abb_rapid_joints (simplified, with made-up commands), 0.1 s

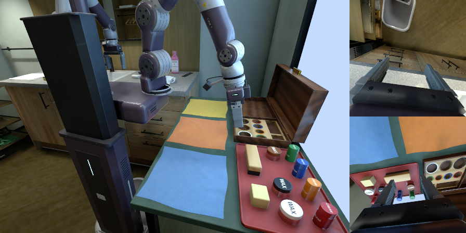R joints 99 3 33 116 12 17 -25, 21 -519 150, 2 -21 -98, 99 10 0, 66. L joints 6 -10 16 126 0 49 0, 306 214 256, -1 1 -100, -10 100 1, 94. Torso joints 700. Base. Camera -540 -509 431, 82 34 -45, 36 -93 -4
T_ROB_R: MoveAbsJ [99.0,2.6,32.7,116.5,11.5,16.7,-25.5], v10, fine, tool0;
T_ROB_R: g_MoveTo 65.7;
T_ROB_L: MoveAbsJ [5.7,-9.7,15.9,125.6,-0.5,48.6,0.1], v10, fine, tool0;
T_ROB_L: g_MoveTo 93.9;
Set_torso [699.9];
Set_base [0.0,0.0,0.0];

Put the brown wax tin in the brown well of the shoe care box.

T_ROB_R: MoveAbsJ [98.7,4.0,32.5,115.2,10.9,17.0,-24.6], v60, fine, tool0;
T_ROB_L: MoveAbsJ [5.6,-9.7,15.9,125.6,-0.5,48.7,0.2], v10, fine, tool0;
Set_base [0.0,-0.1,0.0];
